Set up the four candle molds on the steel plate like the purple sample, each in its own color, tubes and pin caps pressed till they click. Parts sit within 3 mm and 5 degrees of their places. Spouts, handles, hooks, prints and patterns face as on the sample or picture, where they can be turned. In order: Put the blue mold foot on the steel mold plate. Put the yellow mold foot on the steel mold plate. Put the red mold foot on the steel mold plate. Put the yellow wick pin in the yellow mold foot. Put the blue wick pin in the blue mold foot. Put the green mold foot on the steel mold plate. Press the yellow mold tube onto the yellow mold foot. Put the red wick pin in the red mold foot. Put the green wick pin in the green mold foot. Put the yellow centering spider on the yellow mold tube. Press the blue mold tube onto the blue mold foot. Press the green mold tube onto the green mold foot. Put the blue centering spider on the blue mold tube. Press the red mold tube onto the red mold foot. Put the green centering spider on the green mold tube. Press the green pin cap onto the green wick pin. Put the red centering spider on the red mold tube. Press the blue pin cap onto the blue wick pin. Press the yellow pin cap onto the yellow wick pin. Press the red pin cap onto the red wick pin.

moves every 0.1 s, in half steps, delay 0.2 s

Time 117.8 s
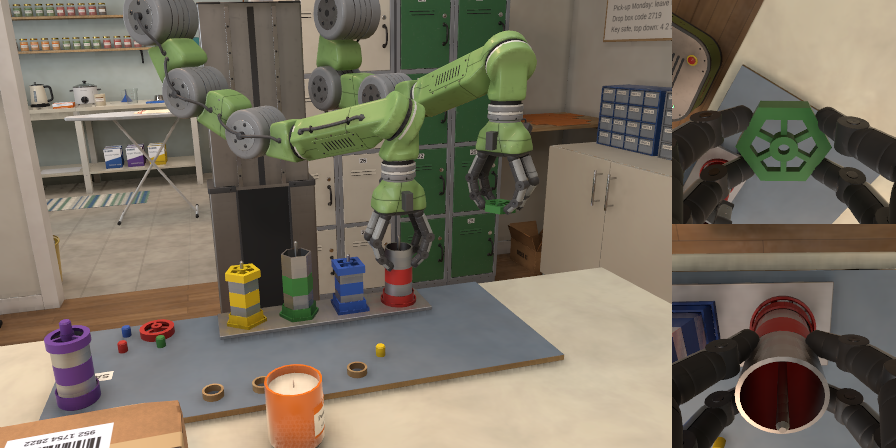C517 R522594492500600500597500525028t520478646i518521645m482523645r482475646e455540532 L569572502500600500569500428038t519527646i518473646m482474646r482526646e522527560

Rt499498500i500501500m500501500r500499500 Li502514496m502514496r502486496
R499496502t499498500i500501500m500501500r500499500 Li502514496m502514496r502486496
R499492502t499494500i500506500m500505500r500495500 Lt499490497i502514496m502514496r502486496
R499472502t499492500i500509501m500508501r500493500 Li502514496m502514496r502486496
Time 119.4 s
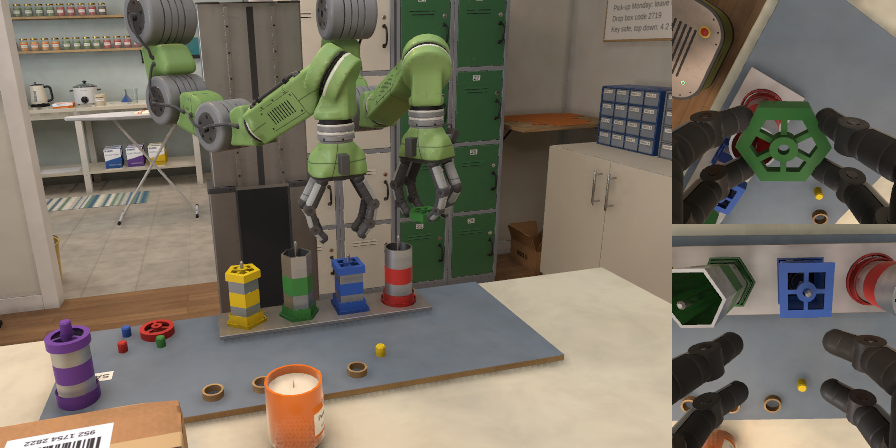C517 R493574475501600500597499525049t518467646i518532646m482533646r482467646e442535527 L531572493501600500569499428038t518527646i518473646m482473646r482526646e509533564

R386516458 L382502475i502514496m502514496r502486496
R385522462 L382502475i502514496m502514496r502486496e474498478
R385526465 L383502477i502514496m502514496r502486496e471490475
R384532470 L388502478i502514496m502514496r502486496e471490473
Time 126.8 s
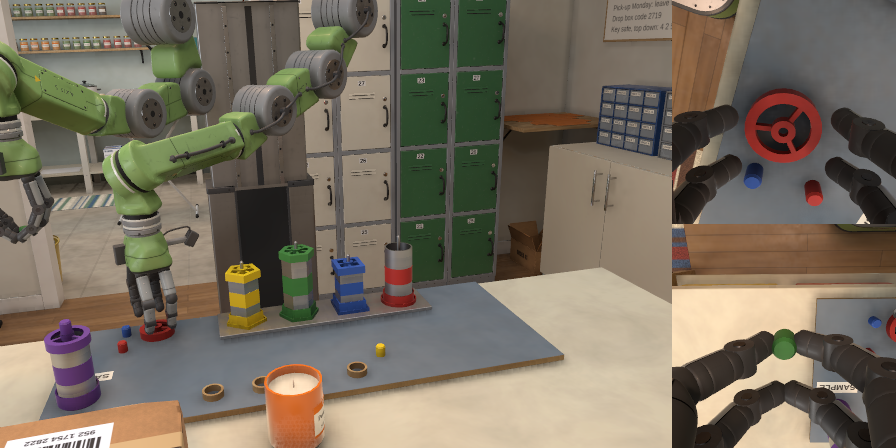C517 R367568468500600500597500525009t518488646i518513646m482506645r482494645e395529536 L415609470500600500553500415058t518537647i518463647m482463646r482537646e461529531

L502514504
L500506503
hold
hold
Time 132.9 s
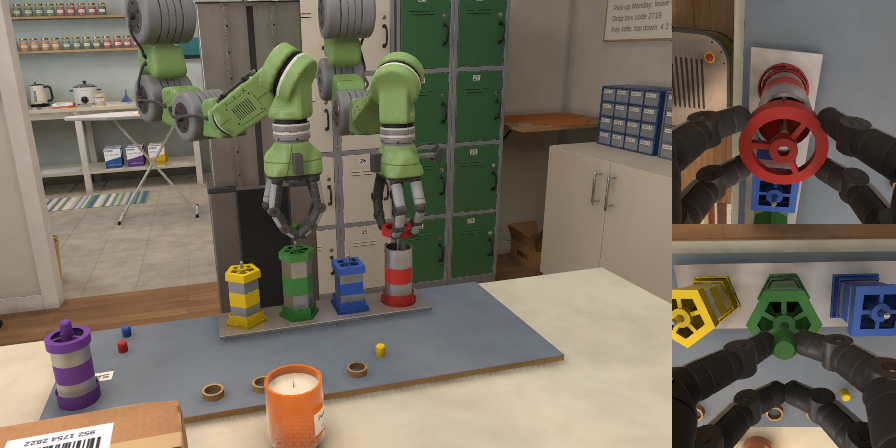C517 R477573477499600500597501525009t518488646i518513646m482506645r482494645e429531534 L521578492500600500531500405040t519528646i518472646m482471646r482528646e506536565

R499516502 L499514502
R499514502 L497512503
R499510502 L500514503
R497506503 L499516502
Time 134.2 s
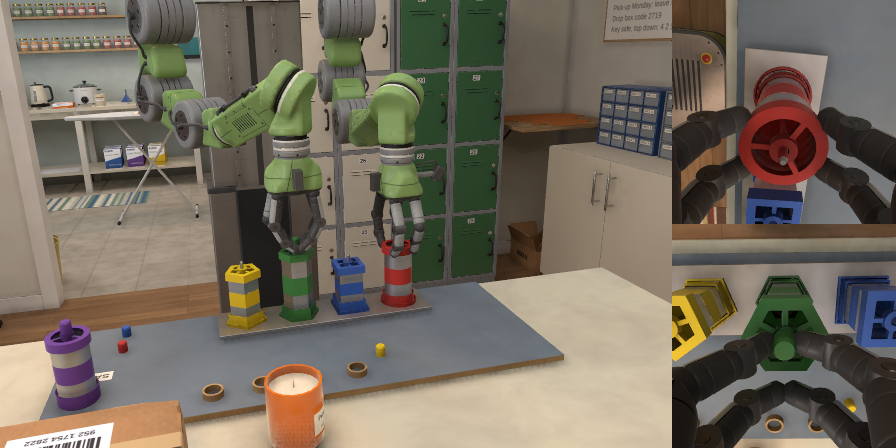C517 R477580477500600500597500525009t518488646i518513646m482506645r482494645e428535535 L521587492500600500531500405040t519528646i518471646m482471646r482528646e506540566

R499496502t500498500i500501500m500502500r500498500
Rt500498500i500502500m500502500r500498500
R499496502t500495500i500505500m500507500r500493500
R499494502m500509501r500491501
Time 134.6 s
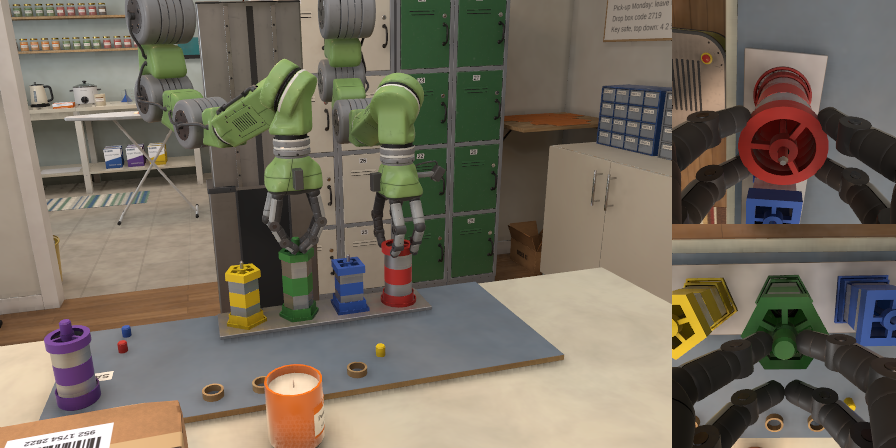C517 R477579477500600500597500525014t518486647i518515647m482508646r482492646e429535534 L521587492500600500531500405040t519528646i518471646m482471646r482528646e506540566

R499486502i500502500
R499478502m500505501r500495501 Lt499490498i501515497m501515497r501486497
R500478503i500499500 Li501515497m501515497r501486497
R500482503 Li501515497m501516497r501486497
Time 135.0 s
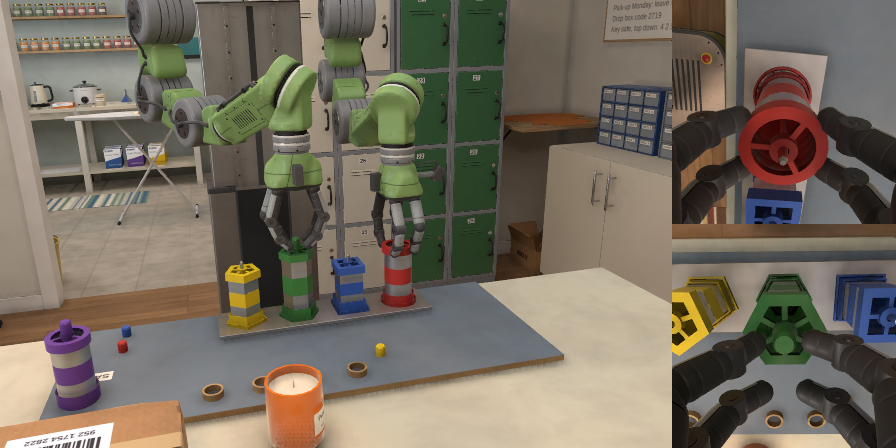C517 R477577477500600500597500525022t518481647i518519647m482516647r482484646e429534534 L521587492500600500531500405040t519528646i518471646m482471646r482528646e506540566

R499488502m500501500r500499500 Li501515496m501516496r501486496
Li501515496m501516496r501486496
Li501515496m501515496r501486496
Lt500490497i501514496m501515496r501486496
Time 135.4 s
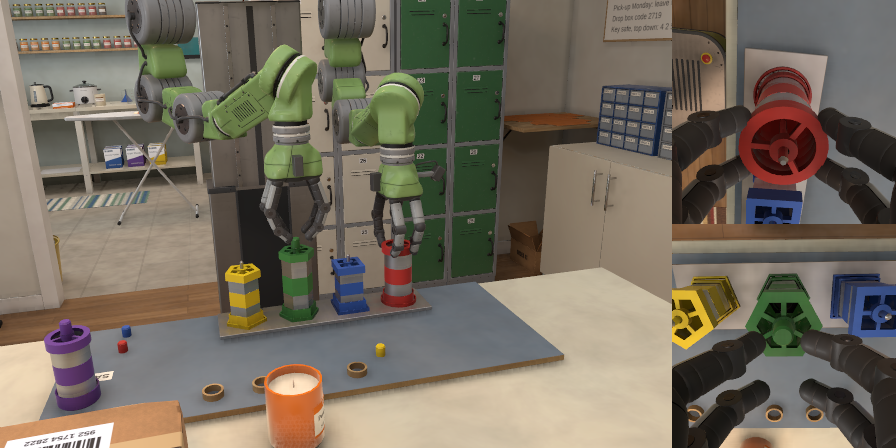C517 R477574477500600500597500525021t518481647i518519646m482518647r482482647e429532534 L521587492500600500531500405040t518528647i518472646m482471646r482528646e506540566

R499500502 Li501514497m501515496r501486497
Li501514497m501515496r501486497
R499500502 Li501514496m501515496r501486496
R497500500 Li501515496m501515496r501486496
Li501515496m501515496r501486496
Li501514496m501515496r501486496
Li501514496m501515496r501486496
Li501514496m501515496r501486496
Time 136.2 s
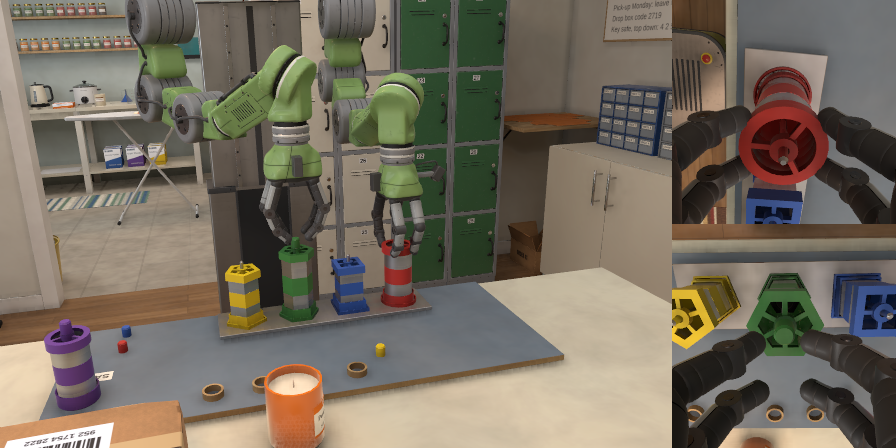C517 R477574477500600500597500525021t518481647i518518646m482518647r482482647e429532534 L521587492500600500531500405040t519528646i518472646m482471646r482528646e506540566

R499500502t500505500i500495500m500494500r500505500 Li501514497m501515497r501486497
R500502503501500498500 Li501514497m501515497r501486497
Rt500505500i500495500m500494500r500505500 Li501514497m501515496r501486497
R499500502t500505500i500495500m500494500r500506500 Li501515497m501516496r501486497
R497500500t500505500i500495500m500494500r500505500 Li501515497m501516496r501486497
R499502502t500505500i500495500m500494500r500506500 Li501515497m501515496r501486497
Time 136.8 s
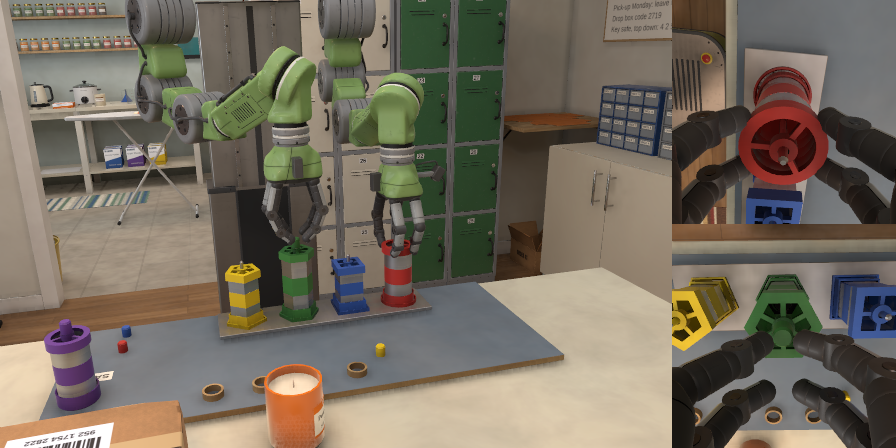C517 R477575477500600500597500525011t518487647i518513647m482512647r482487647e429532534 L521587492500600500531500405040t519528646i518471646m482471646r482528646e506540566

R499504502t500505500i500495500m500494500r500506500 Li501515496m501515496r501486496
R499506502t500505500i500495500r500505500 Li501515496m501515496r501486496
R499510502t500502499i500497499m500495498r500504498 Li501515496m501515496r501486496
R497516503t500506497i500491496m500489495r500510495 Li501514496m501515496r501486496
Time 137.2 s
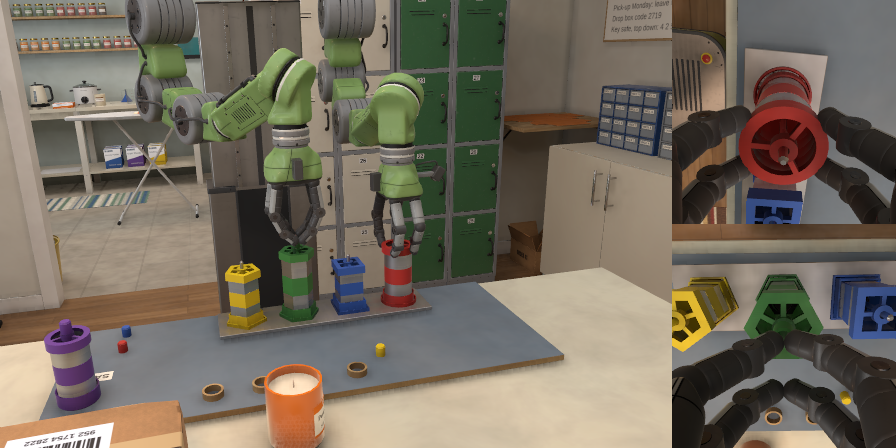C517 R477575477500600500597500525000t518493647i518508647m482507647r482492647e429532534 L521587492500600500531500405040t519528646i518472646m482471646r482528646e506540566

R496526505i500490496m500489495r500511495 Li502514496m502515496r502486496
R496534505 Li502514496m502515496r502486496
R493540505r500510496 Li502514496m502515496r502486496
R493542505 Li502514497m502515497r502486497
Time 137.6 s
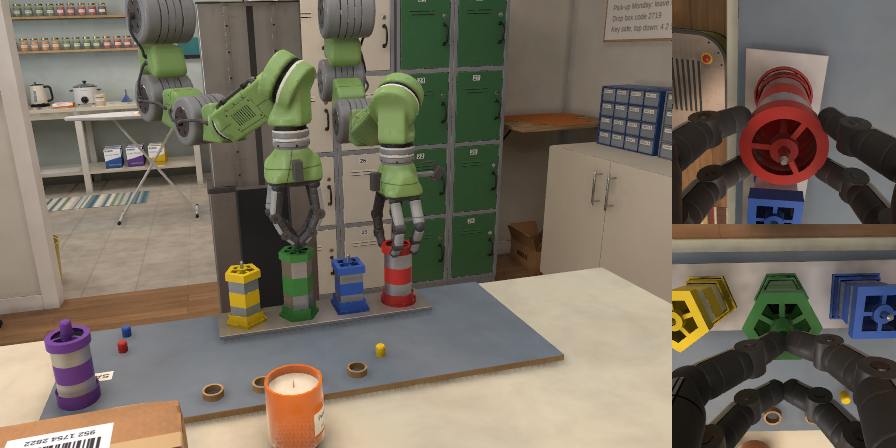C517 R477576477501600500597499525000t518494646i518508647m482505647r482493647e429533534 L521587492500600500531500405040t519528646i518472646m482471646r482529646e506540566

R493544505 Li502514497m502515497r502486497
Li502514496m502515496r502486496
R493538502 Li502514496m502515496r502486496
R493526502 Li502514496m502515496r502486496
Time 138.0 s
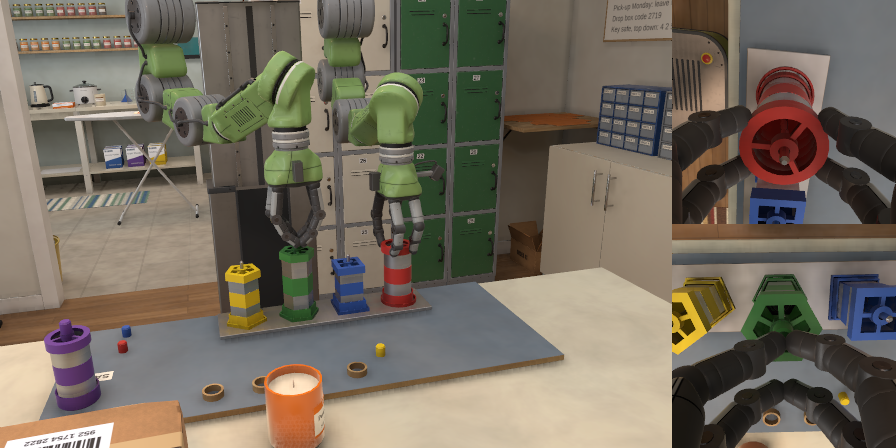C517 R478576477501600500597499525000t518494645i518509646m482505647r482494647e429534533 L521587493500600500531500405040t519528646i518472646m482471646r482529646e506540566

R494516500 Li502514496m502515496r502486496
R497506500 Li502514497m502515496r502486497
R499502502 Li502514497m502515496r502486497
Li502514497m502515496r502486497
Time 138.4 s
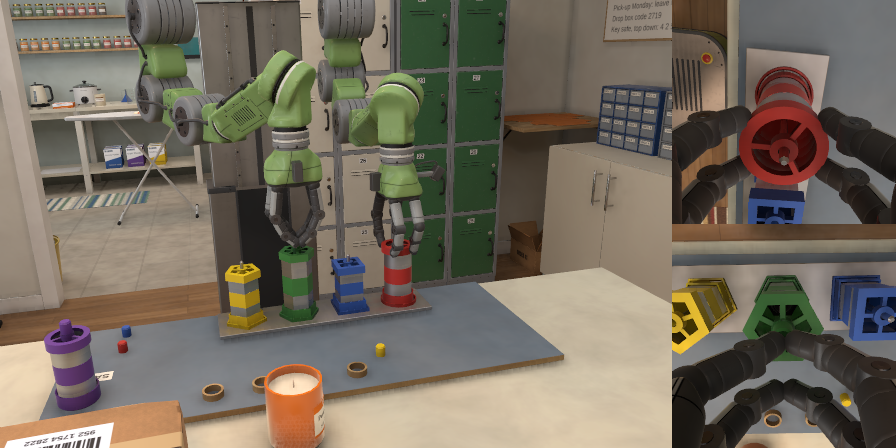C517 R477576477500600501597499525000t518494646i518508646m482505647r482494647e429533533 L521587493500600500531500405040t519528646i518472646m482471646r482528646e506540566

R497504503 Li502514497m502515496r502486497
Li502514496m502515496r502486496
Li502514496m502515496r502486496
R499500502t500505498i500492496m500492496r500508496 Lt500495499i501507499m501508499r501493499
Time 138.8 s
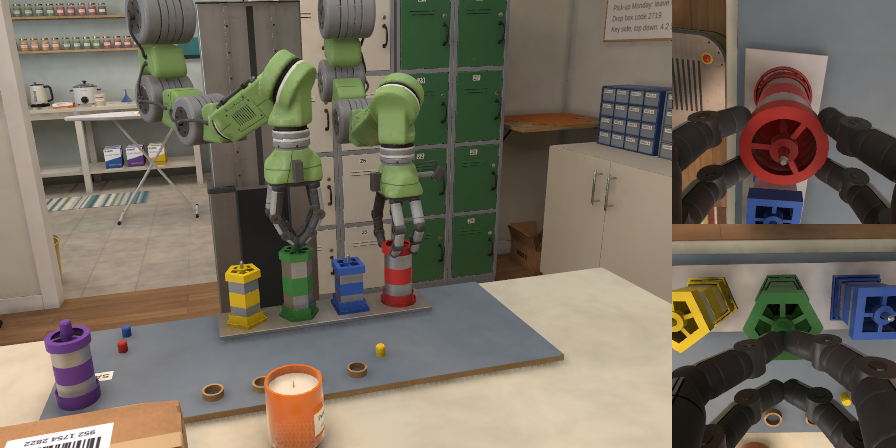C517 R477576477500600501597500525000t518494646i518508647m482505647r482494647e429533534 L521587492500600500531500405040t519528646i518472646m482471646r482528646e506540566

R497492500t500497499i500501498m500502498r500499498 L499500502t500499500i500500501m500500501r500500501
R496482502t500488500i500510499m500512499r500489499 Lt500501500i500499500m500499500r500501500
R494472500498498499500t500486501i500514501m500515500r500486500 L499500502t500502500i500499500m500499500r500501500
R483474501500490500500 L497498503t500502500i500498500m500499500r500502500
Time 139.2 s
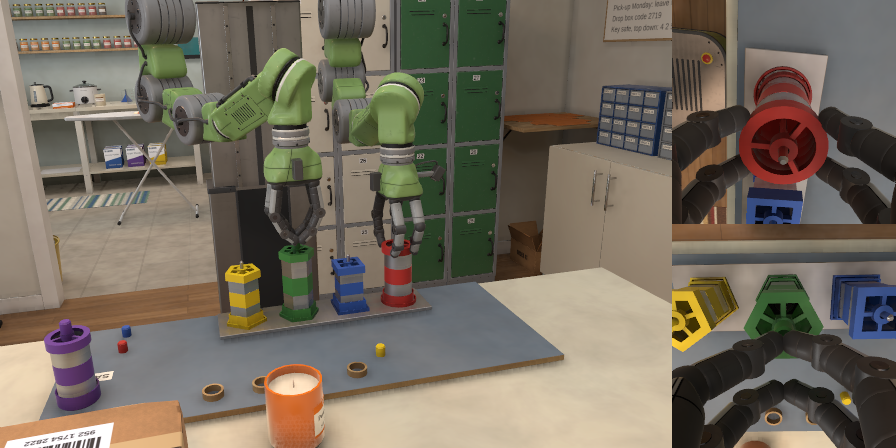C517 R477575477500600501597500525000t518492646i518508645m482507646r482492646e429533534 L521587492500600500531500405043t519529647i518470647m482470647r482530647e506540566

R462486499500482500500 Lt500503500i500498500m500498500r500503500
R437500496500470500500t500498500 L499482502t500507500i500494500m500493500r500507500
R416510494500458500500 L497456497t500506500m500494500r500505500
R401520489500450500500 L493446486500506500500m500496500r500504500
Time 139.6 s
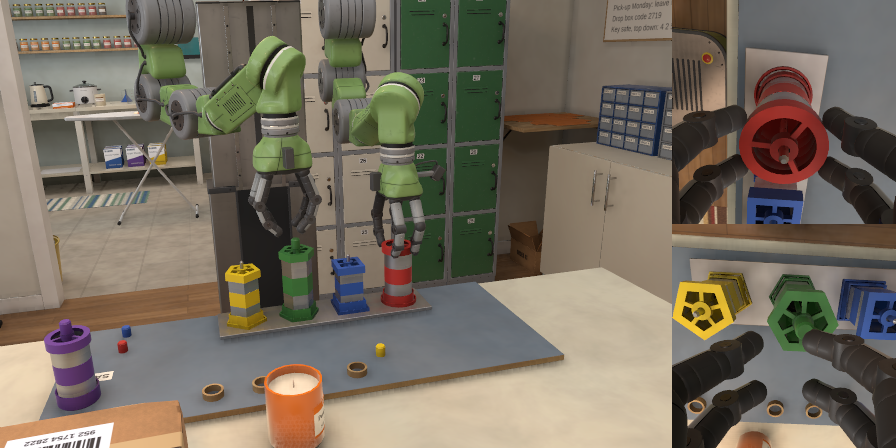C517 R473571477500600500595499532024t518480647i518520647m482520647r482480646e427530535 L521587492500600500531500405047t519531647i518469647m482468647r482531646e505540566

R394528489500446500500e456512523 L486454470500514500500
R394534489499446502500e462526523 L480472449500522500500e502482476
R394542489499446502500 L474488428500530500500
R394552489499446502500 L471512417500534500500
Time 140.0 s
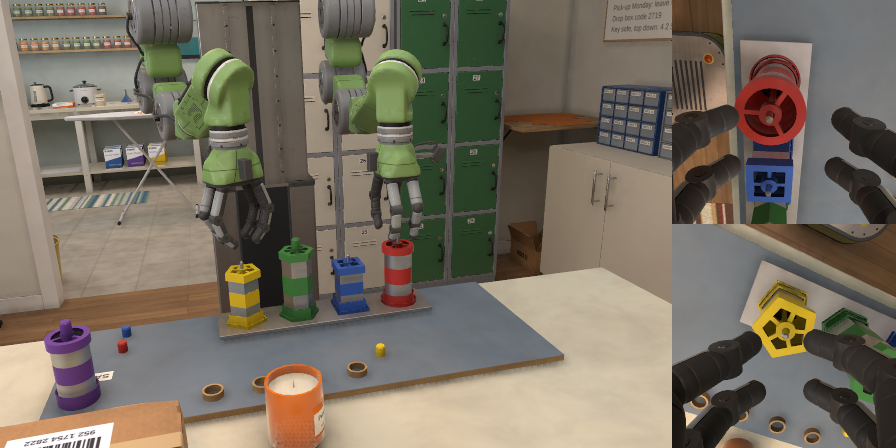C517 R450576474501600500575499566026t518479647i518520647m482521647r482479646e417531540 L519577488500600500524500403058t519537646i518464647m482463647r482537646e506535562

R394560489499446502500 L467532412500536500500
R394568491499446502500 L466558413497536500500
R397570491499446502500 L466576413497536500500
R407568492499452502500 L469586419497536500500
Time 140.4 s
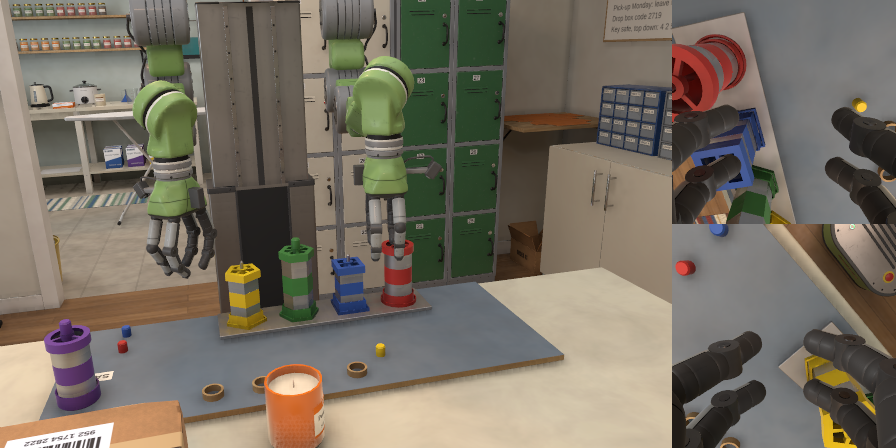C517 R428588471501600500543499590026t518479647i518520647m482521647r482479646e410536545 L513581469500600502499502400058t519537646i518463647m482463647r482537646e506532547

R423562495499460502500 L473586427496532502500
R447550497499472502500 L479576445496524502500
R472536499499484502500 L487558466494516500500
R489520501 L494534482
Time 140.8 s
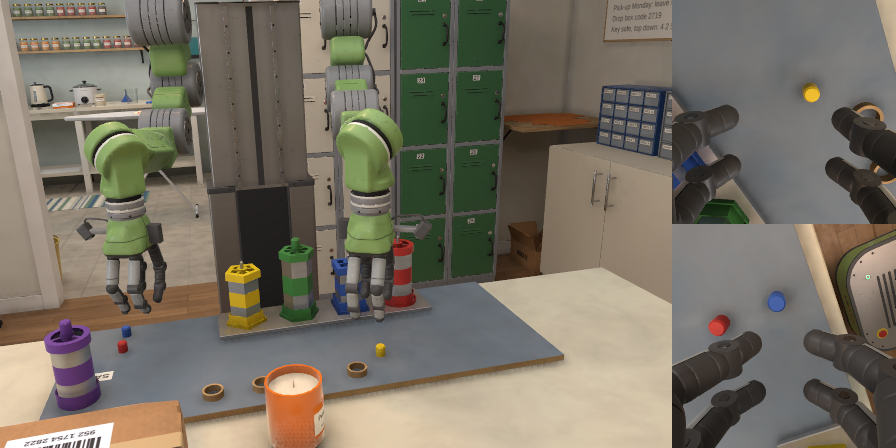C517 R409602469501600501511499599026t518479647i518520647m482521647r482479646e406540546 L507599453500600502474502403058t519537646i518463647m482463647r482537646e504533530

L498514496497502500500
hold
hold
hold
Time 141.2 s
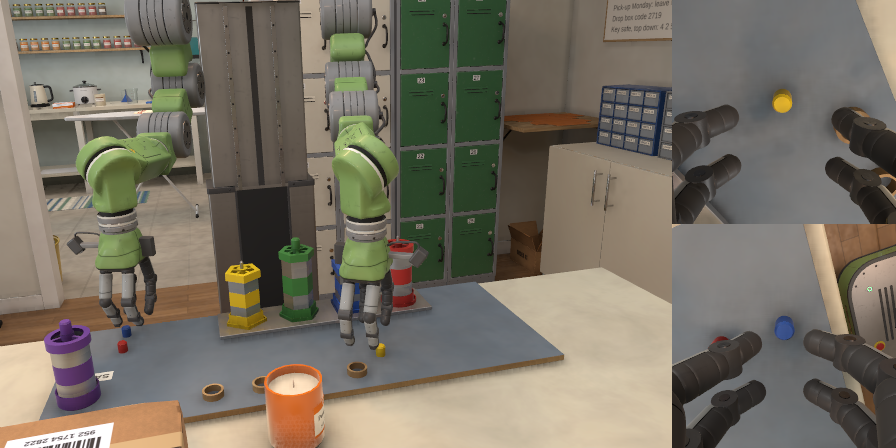C517 R407606469501600500506500600026t518479647i518520647m482521647r482479646e406542546 L505605448500600501469501405058t519537646i518463647m482463647r482537646e503533525

hold
R502500501
L503500503
R502498501
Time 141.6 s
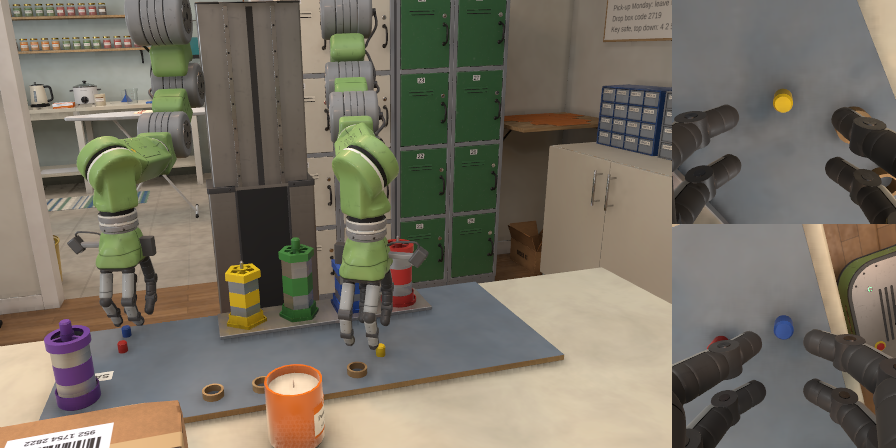C517 R407606469501600500506500600026t518479647i518520647m482521647r482479646e406542546 L505605449500600500469500405058t519537646i518463647m482463647r482537646e503533525

hold
hold
hold
R502510504 L500510503t500494500i500506500m500506500r500495500
R500522506 L500522503t500489500i500511500m500511500r500489500
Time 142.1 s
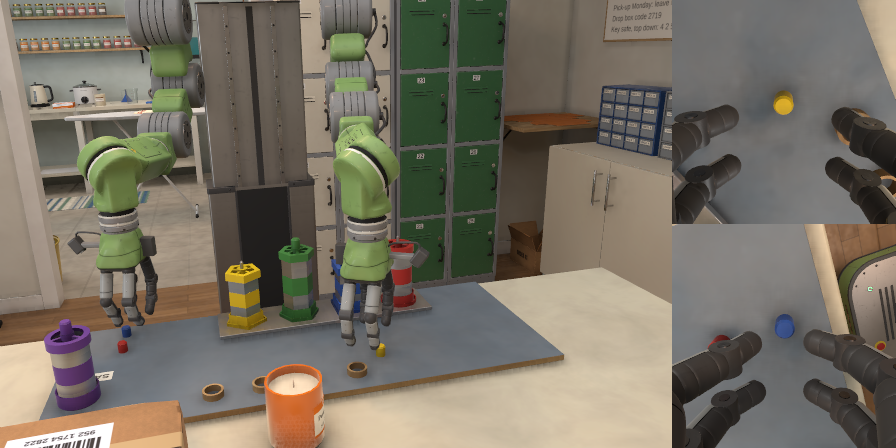C517 R407606469501600500506500600026t518479647i518520647m482521647r482479646e406542546 L506605449500600500469500405058t519537646i518463647m482463647r482537646e503533525

R500526503 L500528503t500488500i500512500m500512500r500488500
R499526502499500502500 L500528503t500489500i500511500m500511500r500488500
R500520503 L500522503t500497499i500505499m500506499r500495499
R500514503 L500514503t500499500i500502500m500502500r500499500
